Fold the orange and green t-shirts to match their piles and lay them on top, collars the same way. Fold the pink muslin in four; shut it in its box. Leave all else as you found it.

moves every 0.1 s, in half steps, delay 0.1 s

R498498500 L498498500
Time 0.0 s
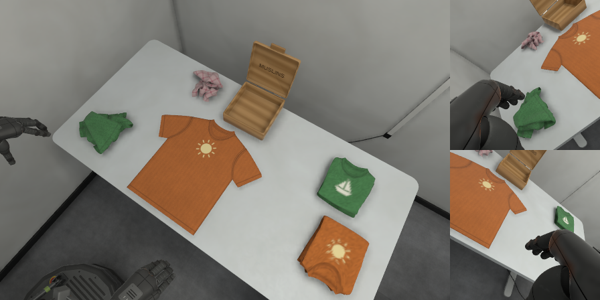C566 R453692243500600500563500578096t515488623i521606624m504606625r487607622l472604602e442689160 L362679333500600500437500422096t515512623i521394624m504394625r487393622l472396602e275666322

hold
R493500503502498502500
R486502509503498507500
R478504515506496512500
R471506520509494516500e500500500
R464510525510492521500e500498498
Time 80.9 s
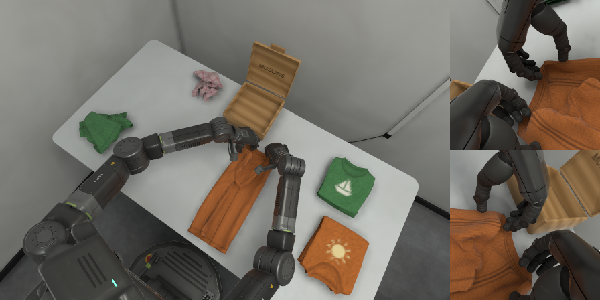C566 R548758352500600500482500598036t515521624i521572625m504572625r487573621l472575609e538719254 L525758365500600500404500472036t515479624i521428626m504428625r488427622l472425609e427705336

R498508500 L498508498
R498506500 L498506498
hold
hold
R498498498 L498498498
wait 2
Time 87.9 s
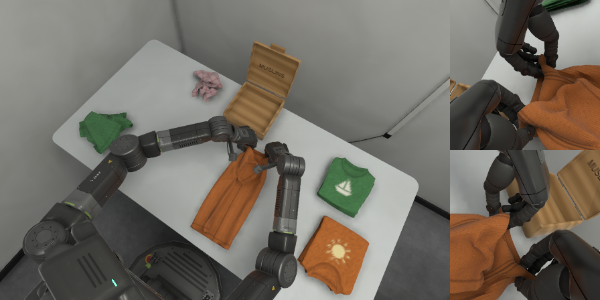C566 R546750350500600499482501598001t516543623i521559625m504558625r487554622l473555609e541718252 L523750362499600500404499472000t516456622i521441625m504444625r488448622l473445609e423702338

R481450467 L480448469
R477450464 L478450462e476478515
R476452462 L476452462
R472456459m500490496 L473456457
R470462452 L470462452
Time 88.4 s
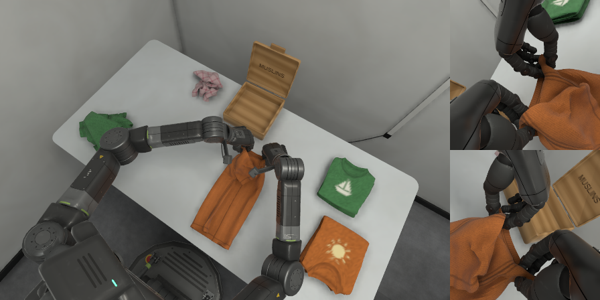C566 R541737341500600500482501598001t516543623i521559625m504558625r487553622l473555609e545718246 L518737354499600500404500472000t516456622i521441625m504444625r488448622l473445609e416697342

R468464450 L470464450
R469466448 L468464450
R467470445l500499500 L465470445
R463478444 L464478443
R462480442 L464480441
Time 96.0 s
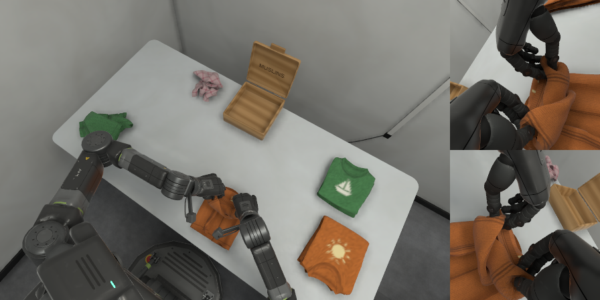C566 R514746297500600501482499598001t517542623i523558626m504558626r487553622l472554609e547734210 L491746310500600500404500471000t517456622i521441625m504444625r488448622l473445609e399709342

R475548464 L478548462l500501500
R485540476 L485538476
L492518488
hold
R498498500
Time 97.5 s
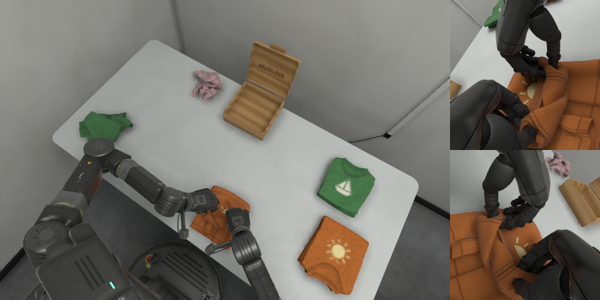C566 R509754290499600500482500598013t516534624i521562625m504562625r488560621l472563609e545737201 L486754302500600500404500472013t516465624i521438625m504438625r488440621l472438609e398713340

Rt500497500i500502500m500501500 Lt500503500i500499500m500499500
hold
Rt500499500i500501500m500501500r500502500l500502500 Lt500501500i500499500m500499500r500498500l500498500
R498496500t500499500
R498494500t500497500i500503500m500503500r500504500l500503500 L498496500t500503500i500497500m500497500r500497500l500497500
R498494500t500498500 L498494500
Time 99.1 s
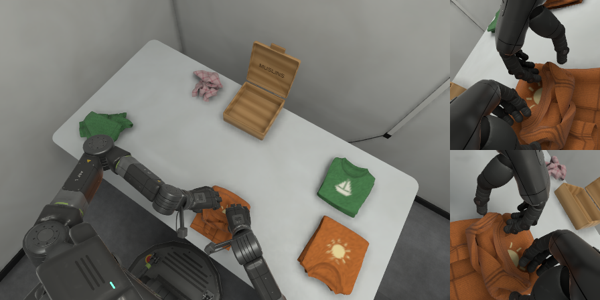C566 R509746290499600500482500598037t515521624i521573625m504573625r487574622l472575609e547735206 L487746302500600500404500472037t515479624i521427625m504427625r488426622l472424610e399710342

R498470498t500497500i500502500m500503500r500502500l500503500 L498468500t500503500i500498500m500497500r500498500l500498500
R498470500m500502500l500502500 L498468500t500502500i500498500m500498500
R506476510498502500500 L502476511500498500500
R519486527498506500500 L511488533500494500500e496484507
R530496538500508500500 L515496551500490500500
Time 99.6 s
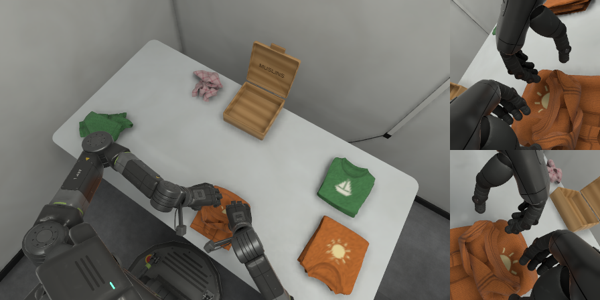C566 R511740292500600499484501599042t515518624i521575625m504575625r487576622l473578609e549733211 L488740305500600500404500471042t515481624i521425625m504425625r487424622l472423610e400706343

R533498542500510500500 L516500557500490500500
R533496542500510498500 L518498555500490500500
R531498542500510498500 L516498555500490500500
R531498542502510498500 L516496555500490498500
R533498542502510500500 L516496555500490498500
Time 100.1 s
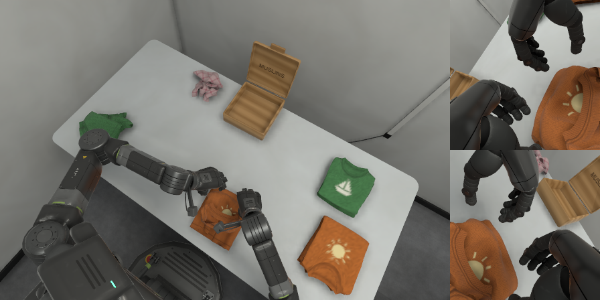C566 R520740303500600499493501600042t515518624i521575625m504575625r487576622l473578609e549731218 L493740320500600500408500462042t515481624i521425625m504425625r487424622l472423610e398704344

R525498532 L513498542
R511498515500504500500 L508498520500496500500
R502498502 L501498504
hold
hold
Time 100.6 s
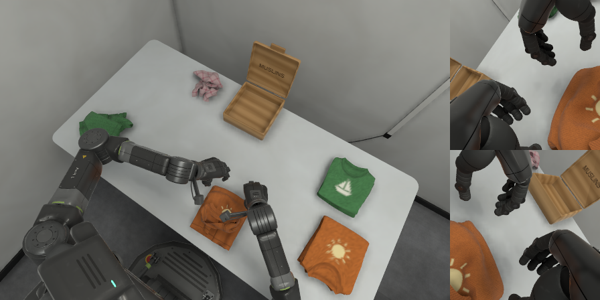C566 R523740308499600499496501600042t515518624i521575625m504575625r487576622l473578609e548731220 L494740326500600499409500459042t515481624i521425625m504425625r487424622l472423610e399704344

hold
hold
L498500498
hold
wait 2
R498512498501508504500i500501500 L501512496497492497500
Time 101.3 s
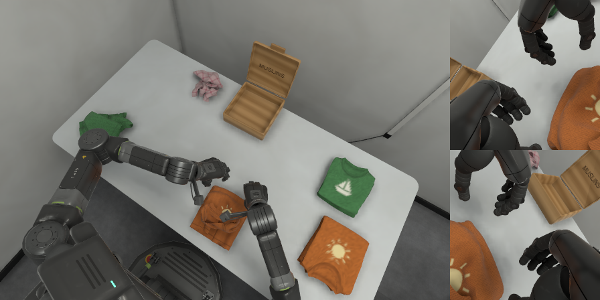C566 R523741308500600500496500600042t515518624i521575625m504575625r487576622l473578609e548731220 L494741326500600500409500459042t515481624i521425625m504425625r487424622l472423610e399704344

R497526495502518509500t500499500r500501500l500501500 L504526493493482494500t500501500l500499500
R497534493501522513500 L504534491489478493500e500526492
R497532495501522513500m500501500 L504532493489478493500i500499500m500499500r500499500
R499532496501522513500 L504532493489478493500
R497532495502520511500 L502532492491478494500
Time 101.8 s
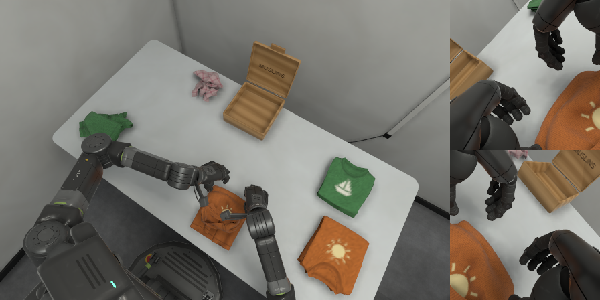C566 R523749307489599502514500599043t515518624i521576625m504576625r487576622l473579609e545736215 L496749324506599491418500443043t515482624i521424625m504424625r487423622l472422610e399711341

R499530496501514506500 L501530494495486495500
R498528498 L498528498
R498526500 L498526500
R498526500 L498524500
R498524500 L500524498
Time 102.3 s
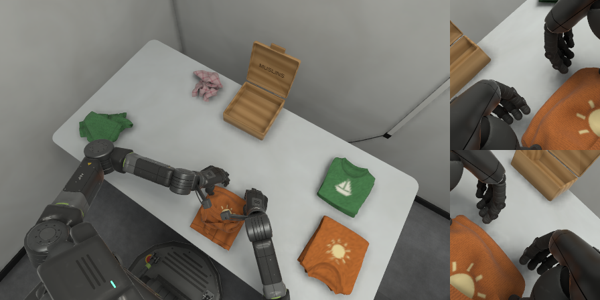C566 R523757307487599502520500598043t515518624i521576625m504576626r487576622l473579609e542740212 L496757323509599489421500438044t515482624i521424625m504424625r487423622l472422610e398716339

R498522498 L498524498
R498514498 L498516500
hold
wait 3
R498500500 L498500498t500501500
R498502500t501499500 L498502498
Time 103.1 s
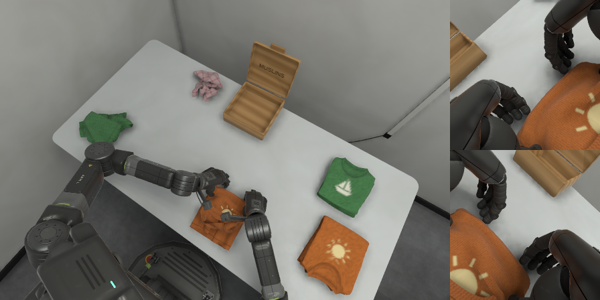C566 R523760307487599503520500598043t515518624i521576625m504576626r487576622l473579609e541741210 L496760323509599489421500438044t515482624i521424625m504424625r487423622l472422610e397718338

R498504500
R498504500 L498502498t501501500
R498504500 L498504498
hold
R498502498
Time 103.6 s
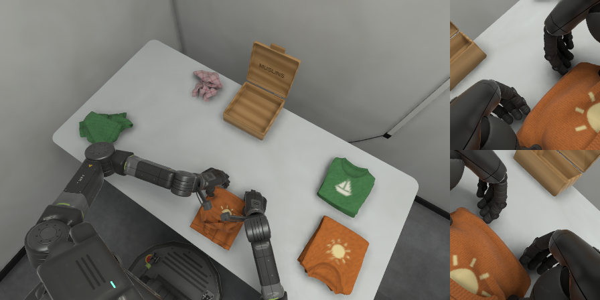C566 R522761307487599502520500598044t516517624i521576625m504576626r487576622l473579609e541741210 L496760323509599489421500438044t515482624i521424625m504424625r487423622l472422610e397718338

R498502500t499500500
R498504500 L500504498
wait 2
Rt500501501i500499500m500498500r500498500l500499500 Lt500499500i500501500m500502500r500502500
Rt500502500m500499500r500495500l500494500 Lt500497500m500501500r500506500l500505500
Rt500508499i500496499m500498499r500494500 Lt500499500m500501500r500501500l501500500
Rt500501500i499500500m500499500r500499500l500499500 L498504500t501496500i500502500m500501500r500504500l500504500
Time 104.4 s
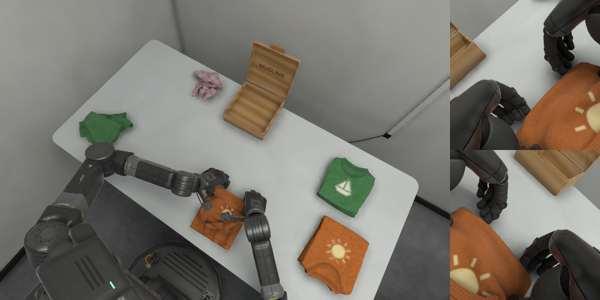C566 R522761307487599502520501598041t515518624i521574625m504575625r487572622l472574609e541741210 L496761323508599489421500438042t514482624i521424625m504425625r487427622l472424610e397718338

Rt500506500i500498500m500498500r500497500l500498500 Lt501490499i500505500m500503500l500503500
R498504500t500508499i500496500m500497500l500498500 Lt501500500i500499500m500501500r500499500l500501500
Rt500510498m500497499l500496500 Lt501494500i500503500m500502500r500503500l500504500
Rt500515497i500492499m500495499r500497500l500496500 Lt501487498i500507499m500505499r500504500l500504500
R500502500502500500500t500513497i500493499m500495499r500497500 L498506500t501479495i500512498m500507498
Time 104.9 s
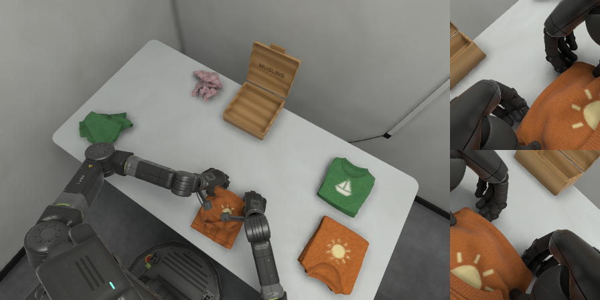C566 R522762307487599502520501598027t516528623i521569625m504571624r487569622l472571610e541741210 L496761323508599489421500438032t516476624i521429625m504428625r487430622l472429610e397718338

R500502500t501514496i500491498m500494499r500497500l500497500 Lt502475493i500514497m500508498r500504500l500503500
Rt500508499r500496500l500497500 Lt501484495m500506499r500504500l500504500
R498502498t500503500i500497499m500497500r500496500l500496500 Lt500496499i500505499r500505500l500505500
R498502498t499497502i500500501m500499501 Lt499503502i500502500m500502501r500505500l501505500
R498504498t499495502r500497500l500497500 L498502498t499506503i500500501
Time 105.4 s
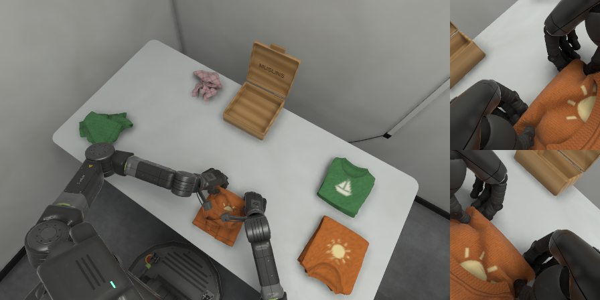C566 R522762307486599503520500598012t517538621i521564624m504565624r487563622l472566610e541741209 L496761323509599489421500438008t517459620i521438624m504435624r487437622l472435610e397718338

Rt499494502l500497500 L498504498t499507503r500503500l500503500
Rt499494502m500499500r500498500 Lr500503500l500503500
Rr500498500l500498500 L498506498t499506502m500501500
Rt499494502i500499500r501500500l501500500 Lt499507502i499500500r500499500l500500499
Rt498494502i500500501r500504500l500504500 Lt498509503i500499501m500500501r500495500l500495500
Rt499496501i499500500r501500500l500500499 Lt498509503
Rt499501500i500497499m500499500r500498500l500499500 L497504497t498510503l500496500
